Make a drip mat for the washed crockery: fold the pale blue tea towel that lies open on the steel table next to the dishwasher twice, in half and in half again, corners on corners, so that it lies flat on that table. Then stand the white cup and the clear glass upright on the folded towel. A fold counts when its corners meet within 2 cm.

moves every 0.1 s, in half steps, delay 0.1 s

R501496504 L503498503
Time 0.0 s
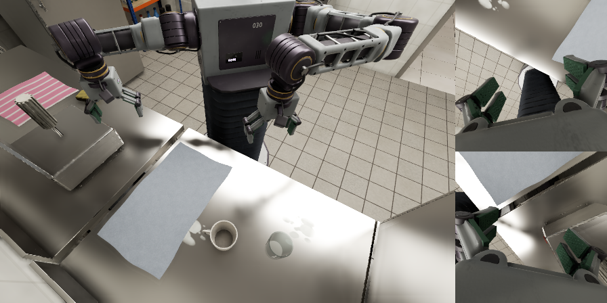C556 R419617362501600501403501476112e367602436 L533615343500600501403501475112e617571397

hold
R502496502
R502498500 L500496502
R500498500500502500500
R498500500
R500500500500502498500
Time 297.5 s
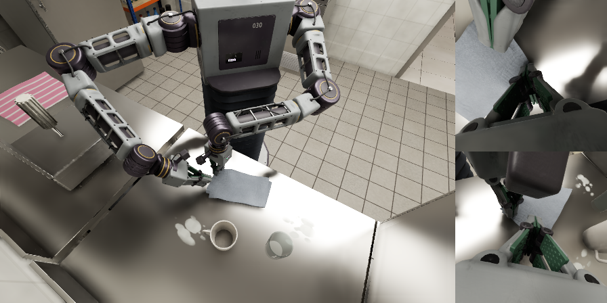C556 R481665329575567503508495400000e378597400 L495672345499600499420500559000e585621391

R475506524507542494500
R482508519507538494500
R490508510503528495500
R495506507502518498500
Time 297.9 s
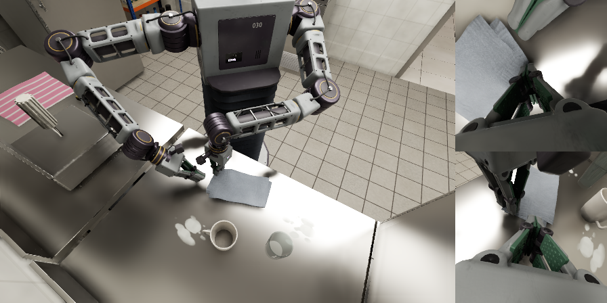C556 R476667333575563483478499402000e371595414 L496672345499600499420500560000e585621391

R499502504502510500500
hold
hold
hold
L500494502
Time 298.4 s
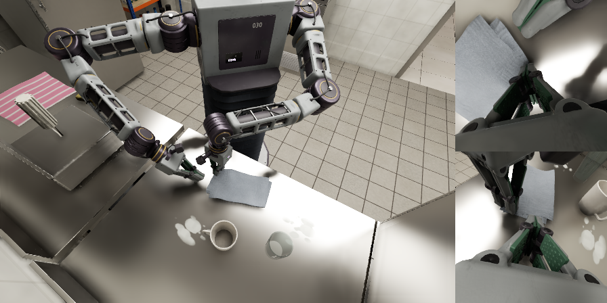C556 R475668334575563479472500404000e370594416 L496672345499600499420500560000e585621391

L501490504
L503484503
L502478502
L510474500497498503500
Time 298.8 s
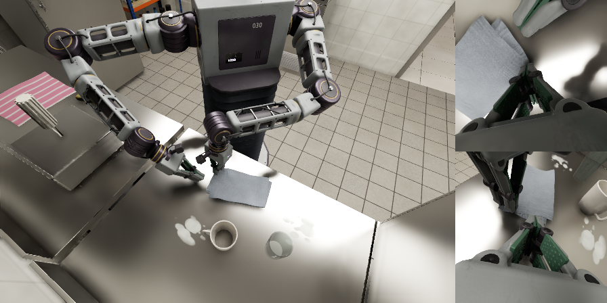C556 R475668334575563479472500404000e370594416 L496670345499600499420500559000e586620391

L520476499491496506500
L544476496482494510500
L562478494474492514500
L574478491471490517500
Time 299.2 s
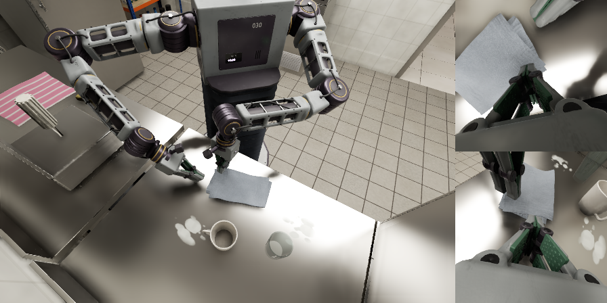C556 R475668334575563479472500404000e370594416 L502665344494599489418501557000e593620392

L572480492471488517500
L570480492471488517500
L568484493473490516500e589506548
L566492491474492514500
